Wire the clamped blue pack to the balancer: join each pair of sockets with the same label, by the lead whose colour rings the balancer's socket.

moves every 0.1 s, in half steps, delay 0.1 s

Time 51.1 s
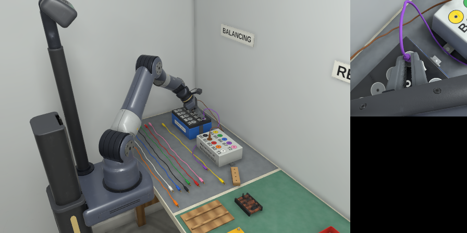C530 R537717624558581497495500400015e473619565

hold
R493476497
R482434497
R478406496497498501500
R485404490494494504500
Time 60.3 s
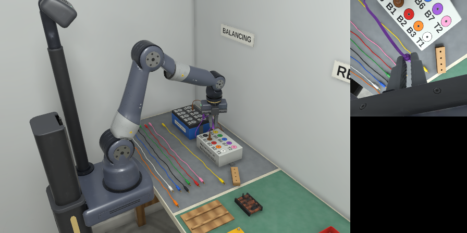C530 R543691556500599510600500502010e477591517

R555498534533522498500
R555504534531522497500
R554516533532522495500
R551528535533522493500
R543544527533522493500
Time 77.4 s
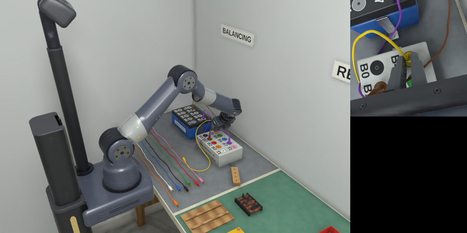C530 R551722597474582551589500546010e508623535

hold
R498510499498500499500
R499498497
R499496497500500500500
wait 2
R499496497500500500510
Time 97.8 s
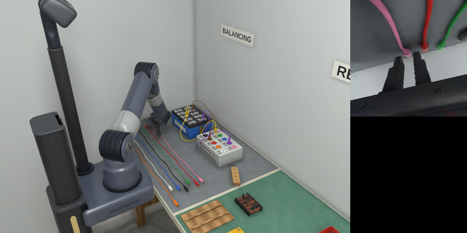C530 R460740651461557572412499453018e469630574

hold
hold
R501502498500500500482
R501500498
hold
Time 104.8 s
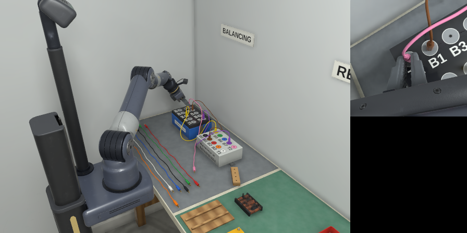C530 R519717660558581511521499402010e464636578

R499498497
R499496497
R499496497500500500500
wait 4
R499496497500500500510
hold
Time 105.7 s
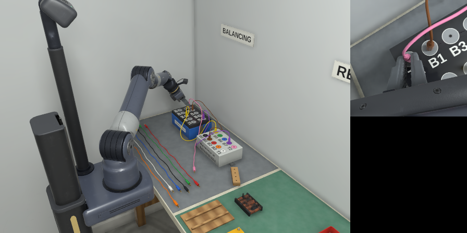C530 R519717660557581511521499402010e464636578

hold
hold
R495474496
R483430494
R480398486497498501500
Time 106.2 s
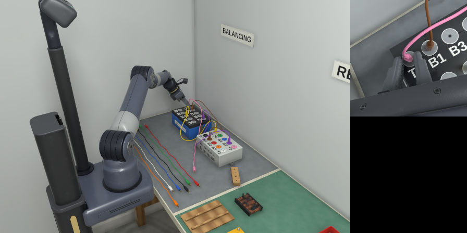C530 R519715659557581511521498402020e464635578

R486396475492494505500
R495418453487488512500
R499448425481482516500
R500474406476478519500
R499490403473478520500
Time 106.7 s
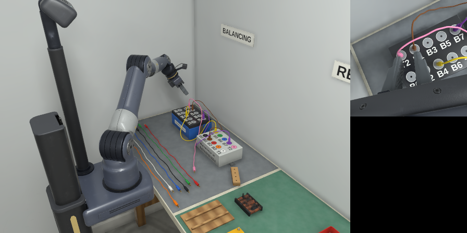C530 R516693650550586508529491405020e463618568

R500498406473478520500
R499502408476478519500
R497500409476478519503
R498500411473478520500
R498500416473478520500
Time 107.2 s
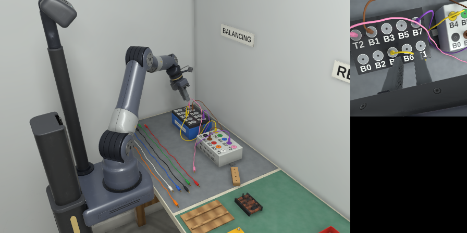C530 R516692625534594495551477417020e465606555

R500500416473478520500
R498498416476478519500
R498498416476478519500
R499498414473478520500
R500498416473478520500
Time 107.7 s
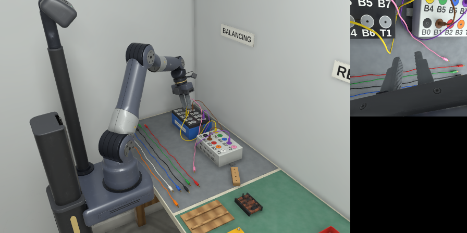C530 R515692602520596478572471437023e468601547

R501498415473478520500
R501498415474478518500
R500504416474478518500
R502512417476478519500
R502526423473478520500
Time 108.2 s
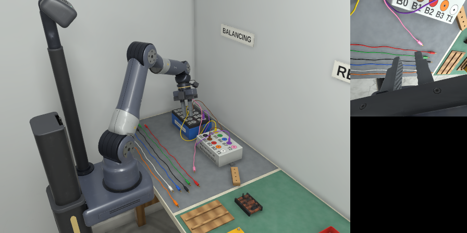C530 R515692580509591459588473461023e470599542

R501544436473478520500
R500562451474478518500
R500572468476478519500
R498580482476478519500
R499586491476478519500
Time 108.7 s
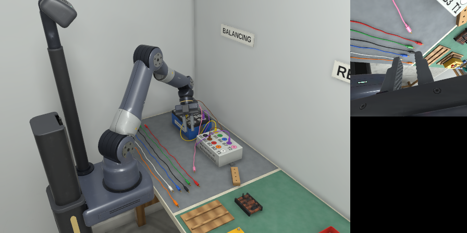C530 R515706565504579439598484485023e476605548

R500582494476480517500
R500570494482484514500
R500558496485486511500
R500546496488490508500
R500530496494494504500
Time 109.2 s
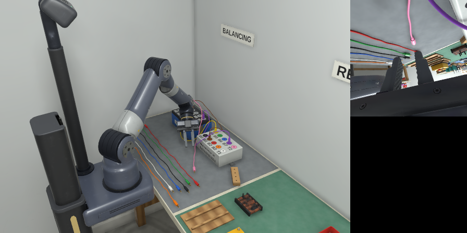C530 R515726564505566425600498504023e483623562

R499514497499496502500
hold
R499498497500500500500
hold
hold
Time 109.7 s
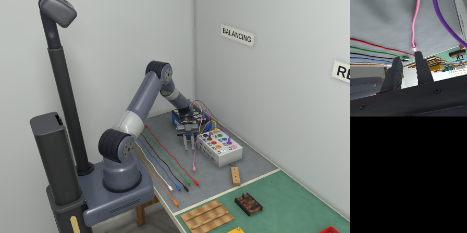C530 R515730564506564423600500507023e484627564

R508510458500504500497
R514522418500506500495
R518528402500508500500
R514528413500508500500
R510530440
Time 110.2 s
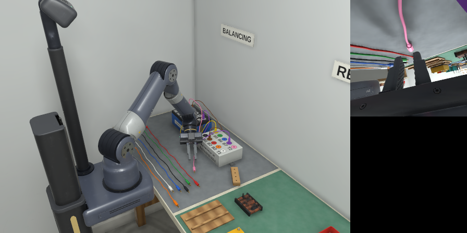C530 R518735548502564423600500503018e489625560

R505530465
R501528485
R500524494
hold
R499508497503500499500
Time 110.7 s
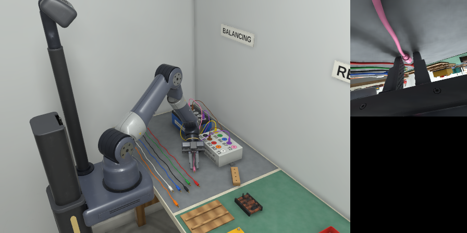C530 R519742542501563423600500501018e494629559

hold
hold
R499504497502500501482
R499502497
R499500497
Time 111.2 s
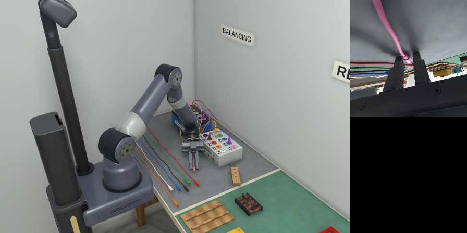C530 R519742542501564423600500502012e494629559

hold
hold
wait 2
R499480497
R498458499502502501500
R499434502515504501500
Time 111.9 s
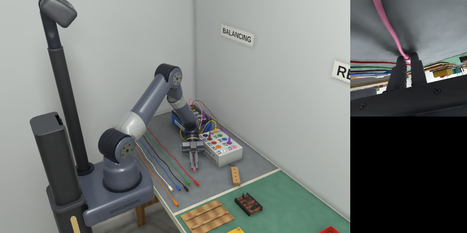C530 R519740542501564423600500502010e493627558

R499418504526506499500
R499412504534506500500
R498418506537508499500
R498420506537508499500
R500424506537508499500
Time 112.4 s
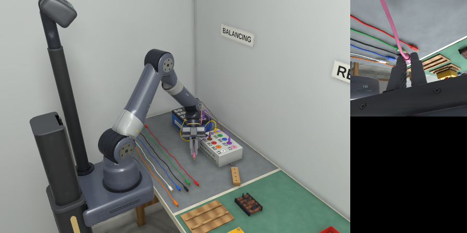C530 R519720543498581441600500496010e484605542

R503424508537508497500
R509428510537508497500
R519432512537508497500
R534440513536508495500
R549452517536508495500
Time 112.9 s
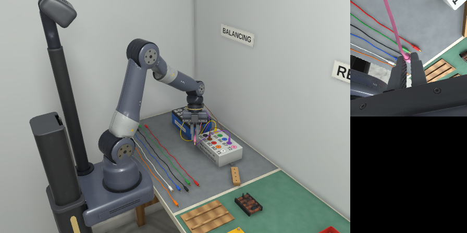C530 R521700546497596472599500489010e472590522

R559464519536508495500
R567476521538508495500
R571484521539508494500
R573492522537508493500
R575494522538508491500
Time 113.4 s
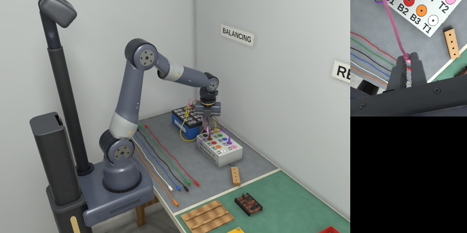C530 R537692551501600507598501482010e473589514

R575496522538508491500
R579496522538508491500
R579508522536508490500
R576524521537508488500
R561548519537510488500
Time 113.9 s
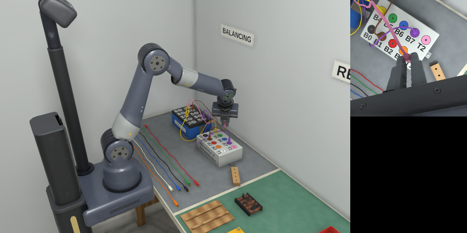C530 R558691557510591540597501475010e484594512

R544568513534508490500
R523580507524506492500
R508576501512504496500
R498564499
R496546499
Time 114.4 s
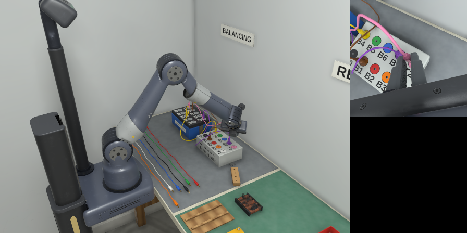C530 R569709561519578560595500469010e499604512

R496524499
hold
hold
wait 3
R497498501
hold
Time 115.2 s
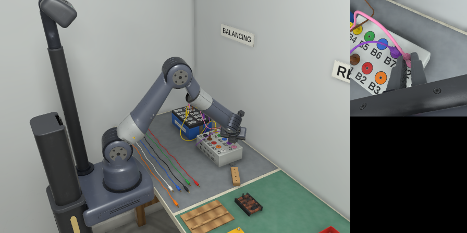C530 R569715561519578560595500469010e503607513

hold
hold
R498510499503500499500
R498520499
R498520499503500499500
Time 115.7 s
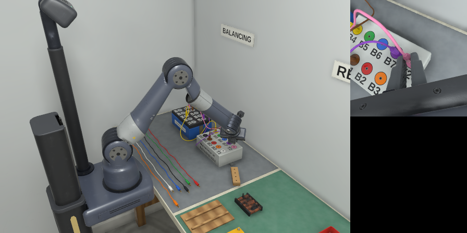C530 R569716561520577561595500469010e503607513

R498514499
R498512499
R498510499
R498506499
hold
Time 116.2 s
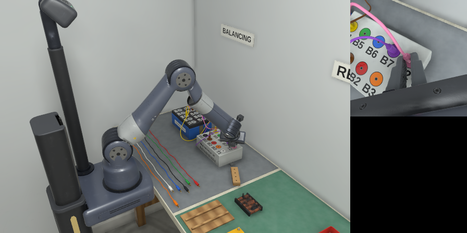C530 R569720561520576562595500469010e506610513

hold
R498508499
R498516499497500501500
R498522499
R498526499496500500500
R498528499
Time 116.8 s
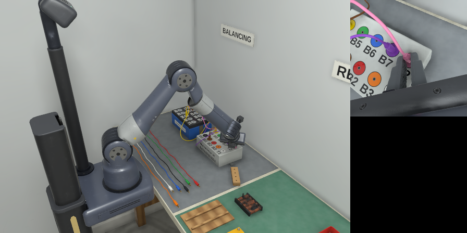C530 R569722561520576561595500469010e507611514

R497530501495500502500
R498524499
hold
hold
R498510499497500503500
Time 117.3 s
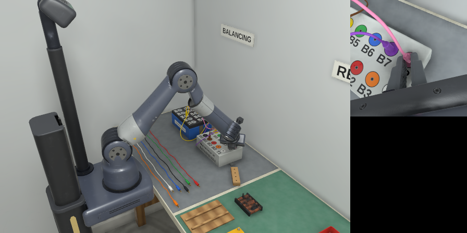C530 R569723561520576561595499469010e508612514

R496498499499500502500
R496496499
hold
hold
R496496499500500500510
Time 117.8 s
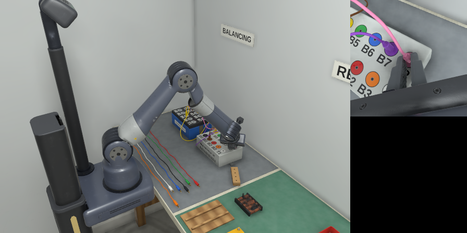C530 R569723561520576561595500469010e507611514

hold
hold
R499498497
R498476493
R495434481
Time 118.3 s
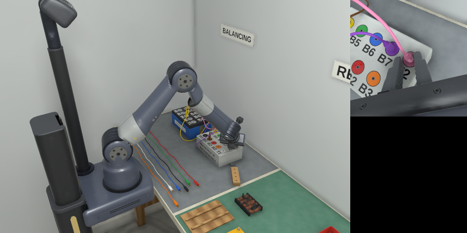C530 R568723561520577561595500469020e507611514

R492400477501502503500
R491390486501506509500
R481402504499512515500
R464416521498518523500
R444442534498522527500
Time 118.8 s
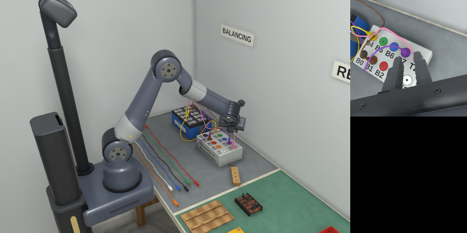C530 R565698559518578560593507463020e493599510

R432466543497524529500
R426486547497524529500
R426496547499524530500
R428500543499524530500
R428500543499526532500
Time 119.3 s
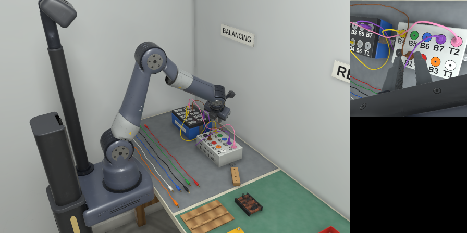C530 R547692571509583555577529443020e480592513

R430500542497526529500
R430500542497524529500
R432500543499524530503
R433500541499524530500
R434500539499524530500
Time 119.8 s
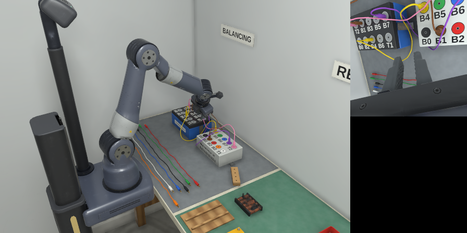C530 R528692583499585552551545427023e473590517

R436500538497524529500
R436500540497524529500
R436500540499524530500
R436500540499524530500
R438498538497524529500
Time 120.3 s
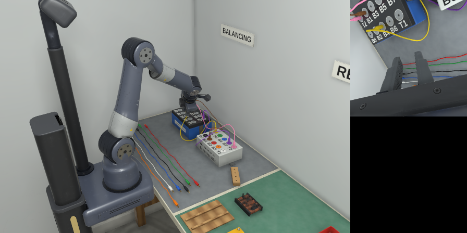C530 R513692592489585552523553418023e469589521

R438498538497524529500
R436498540499524530500
R436500540499524530500
R438502538499524530500
R438504538499524530500
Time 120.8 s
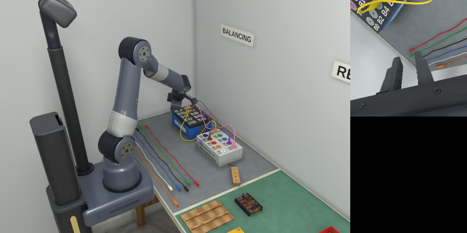C530 R494692605477581554486552416023e466589525

R437508540497524529500
R437514540497524529500
R440520539499524530500
R441528535499524530500
R444534534498524527500
